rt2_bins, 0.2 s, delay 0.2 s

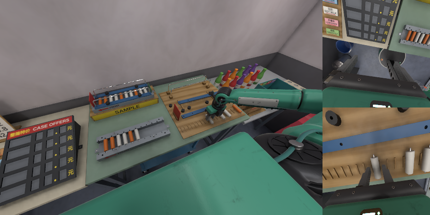R 384 -490 874, 0 0 -100, -2 -100 0, 34. L 352 412 1173, 0 0 -100, 0 -100 0, 110. Base. Head -22 50. Camera 124 -29 1476, 60 -24 -77, -37 -93 0

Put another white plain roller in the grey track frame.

0 128 128 127 128 128 128 175 128 128 128 128 128 128 0 128 128 128 128 128
